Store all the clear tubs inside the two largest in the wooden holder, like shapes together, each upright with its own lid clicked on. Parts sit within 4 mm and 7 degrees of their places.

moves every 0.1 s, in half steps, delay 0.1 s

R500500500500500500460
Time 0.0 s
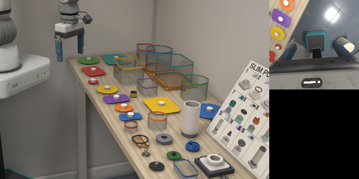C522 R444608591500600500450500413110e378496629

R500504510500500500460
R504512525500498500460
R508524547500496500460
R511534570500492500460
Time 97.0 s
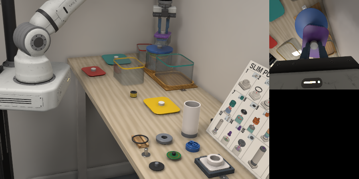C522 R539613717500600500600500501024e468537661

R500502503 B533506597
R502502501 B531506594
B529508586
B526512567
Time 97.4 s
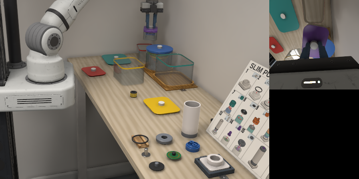C522 R523613747500600499597500523024e467537676

R504502501 B519514546
R502498497502500501500 B511514528
R498492496
R507500497
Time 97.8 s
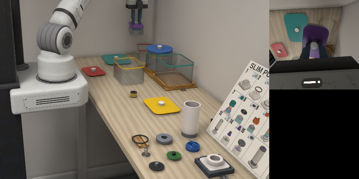C522 R507612766500600500592500540024e464537686

hold
hold
hold
hold
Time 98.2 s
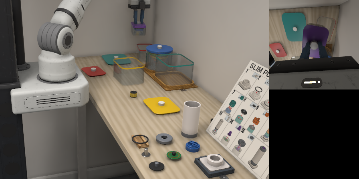C522 R511613765500600500593500538024e466537685

R498498499
hold
hold
R502500501 B500500500
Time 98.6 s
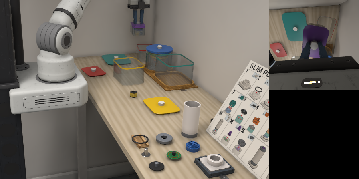C522 R510613764500600500593500538024e465536685

R511510505
R522524511
R536538519
R542546523
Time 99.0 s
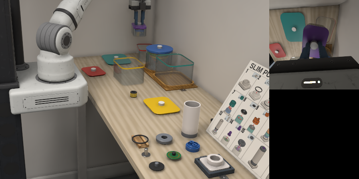C522 R513615765500600500593500538024e467540687

R541550522
R534550517500498500500
R522550511
R513550507
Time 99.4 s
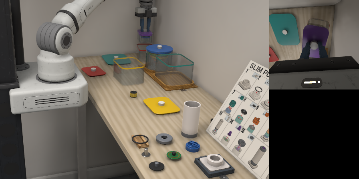C522 R521626770500600500592501538024e473554692

R505550504501500498500
R502550501
R500550500
R500548500
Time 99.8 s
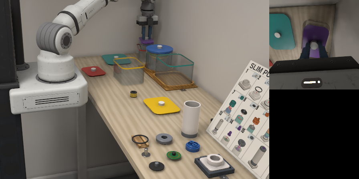C522 R523637771500600500592500538024e475560694

R498542499
R498536499
R498528499
R500522500
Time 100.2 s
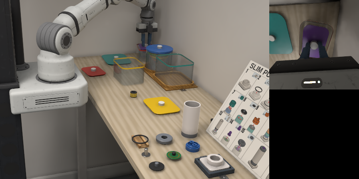C522 R523647771500600500592500538024e475563695

R500512500
hold
hold
R500500500500500500511
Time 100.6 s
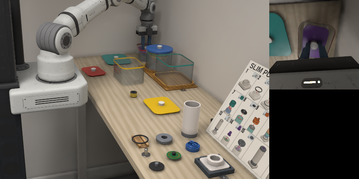C522 R523650771500600500592500538024e476565696

hold
hold
hold
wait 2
R498480499
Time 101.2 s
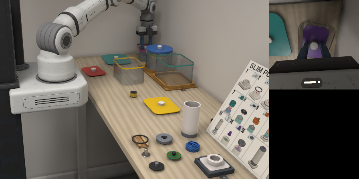C522 R523650771500600500592500538035e476565696

R496460495
R485450484
R470456470
R450474454500498500500
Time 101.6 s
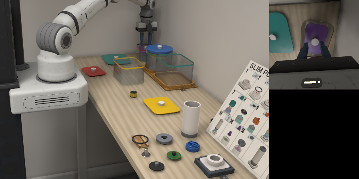C522 R522643769500600500592500538035e474558694

R433492436500496500500
R424504428
R421506425499498502509
R422508424499496502500
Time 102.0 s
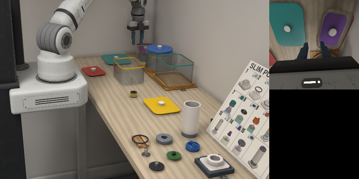C522 R508640757501600501592499540035e467538686

R420510422
R419510424
R421508425499496502500
R421508425
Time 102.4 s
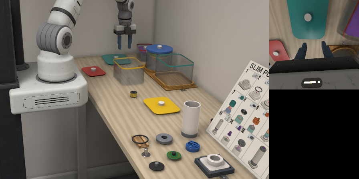C522 R491643740500600501591499542044e458524677

R422510424
R419510424498496499500
R421508425
R422508426499496502500
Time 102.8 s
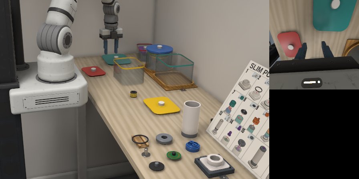C522 R473645724501600501590499544044e449515669

R427514430
R442528443
R459540461500498500500
R478544479
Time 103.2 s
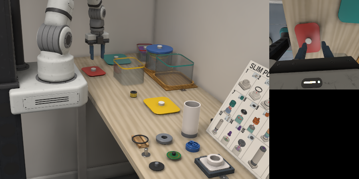C522 R458648709500600500589500546044e442510664

R493538493
R498522499
hold
R500500500
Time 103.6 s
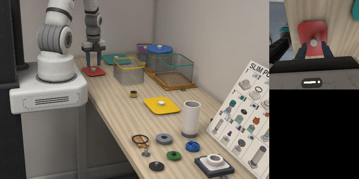C522 R455656706500600500589500546044e443513669

hold
R500502500
R498510499
R498518496
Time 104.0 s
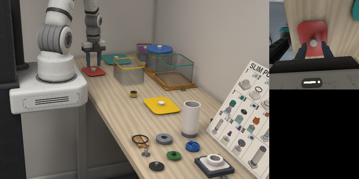C522 R455656707500600500589500546044e443514669

R500522497
R500520500500500500460
R500514500500500500460
R500506500500500500460
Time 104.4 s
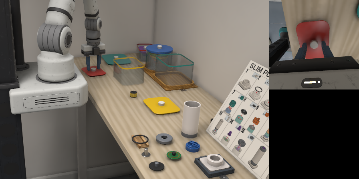C522 R455661706500600500589500546044e444516673

R500500500500500500460
hold
hold
hold
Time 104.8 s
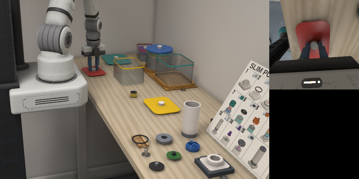C522 R455661706500600500589500546025e444517673

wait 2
R500480500
R500458500
R504434505500502500500
R511422515500504500500
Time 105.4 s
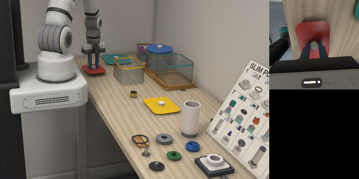C522 R455657706500600500589500547024e443514670

R527434537500508500500
R542454558499512502500
R555472577499514502500
R560482588500516500500
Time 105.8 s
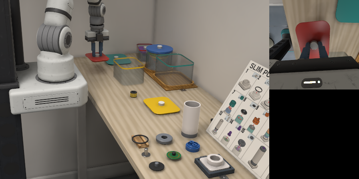C522 R462642716499600500592500540024e444511665

R563486590501518498500
R563486590501518498500
R564486589500518500500
R563486590500518500500
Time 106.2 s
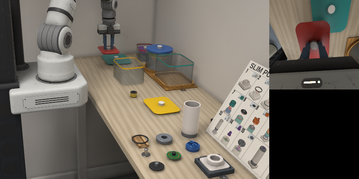C522 R474640733500600500596500529024e449517672

R561486586501516498500
R557486578501516498500
R541490559501512498500
R526494539501508498500
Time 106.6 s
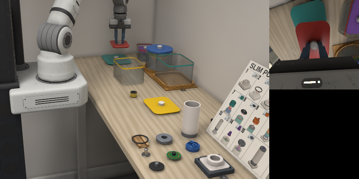C522 R489636753500600500599500515024e456529683

R513496519
hold
hold
hold
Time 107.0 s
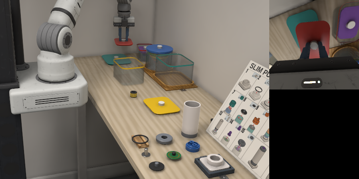C522 R491636757500600500599500513024e457531684

R514500505
R532500513
R552502523
R568504529
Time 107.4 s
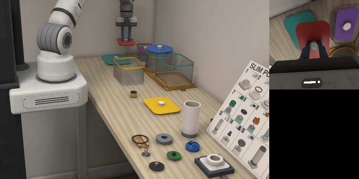C522 R498636760500600500599500513024e461535686

R577502534
R581502534
R577504534
R571510532
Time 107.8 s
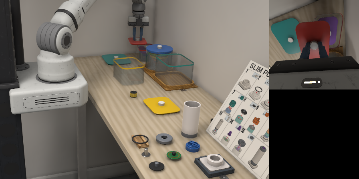C522 R513636766500600500599500513024e468545690

R552522523
R533534512
R515532506
R505526504
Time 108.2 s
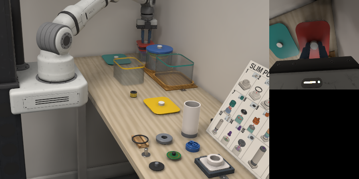C522 R523642771500600500599500513024e475560694

R500522500
R498520499
R498518499
R498524499
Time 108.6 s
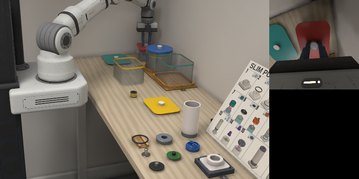C522 R523645771500600500599499513024e475563695

R498526499
R500524500499500502500
hold
hold
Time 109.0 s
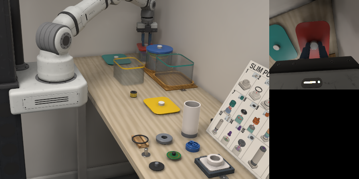C522 R523645771501600501599499513024e475563695

R498506499
R498484499
R498448499
R498410496
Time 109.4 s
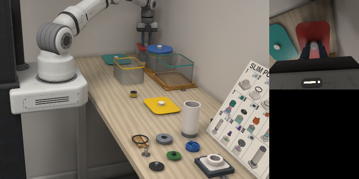C522 R523644771500600500599500513024e475562695

R497394483
R497396470500498500500
R496402455500494500500
R493410441500494500500
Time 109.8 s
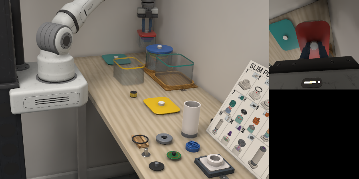C522 R523622766500600500599500514024e473551690

R491426424500494500500
R487446412500492500500
R486468401499490502500
R486484396499490502500
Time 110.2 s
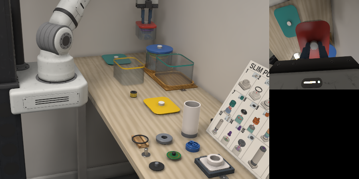C522 R520608749500600501598500520024e469530677

R487494395498490499500
R487496392498490499500
R486498393499492502500
R487498395499492502500
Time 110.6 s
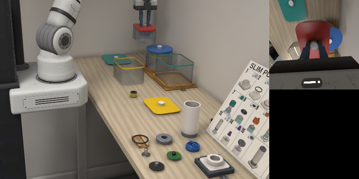C522 R517607726500600501596499527024e463515661

R487498395500490500500
R486500396500490500500
R488514405498492499500
R490528419497492500500
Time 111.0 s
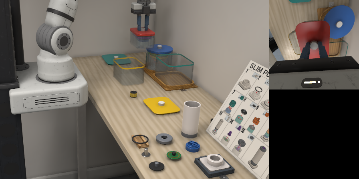C522 R514608703500600501594499534024e457506647

R494532444499494502500
R497528466
R497516483
hold
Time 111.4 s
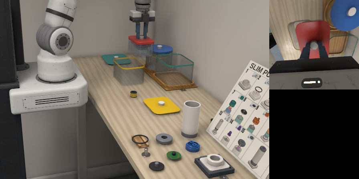C522 R513615692500600500593500537024e456504641

hold
hold
R486498492
R469500482500498500500
R451506472
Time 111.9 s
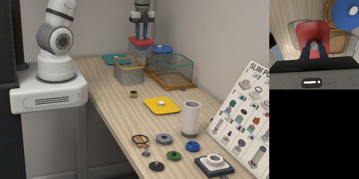C522 R512615691500600500593500537024e455503641

R443514466
R454526472
R471540482
R486548492
